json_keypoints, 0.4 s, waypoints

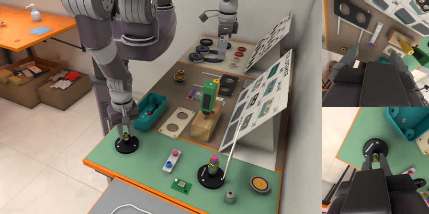R 42 -371 861, 0 0 -100, 81 59 -1, 27. L 350 -17 1051, 0 0 -100, 0 -100 0, 94. Base. Camera 287 -953 1462, -15 77 -61, 98 20 0
{"right": {"points": [42.1, -370.3, 981.4, 23.0, -384.5, 861.5, 60.5, -357.0, 861.2]}, "left": {"points": [349.9, -17.3, 1171.4, 349.7, -74.0, 1051.3, 349.7, 40.0, 1051.5]}, "base": [0.0, 0.0, 0.000]}

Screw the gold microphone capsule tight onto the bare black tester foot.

{"right": {"points": [41.8, -370.0, 980.7, 42.2, -394.2, 860.8, 41.5, -346.9, 860.6]}, "left": {"points": [350.0, -17.3, 1171.4, 349.9, -74.0, 1051.3, 349.9, 40.0, 1051.5]}, "base": [0.1, -0.2, 0.000]}
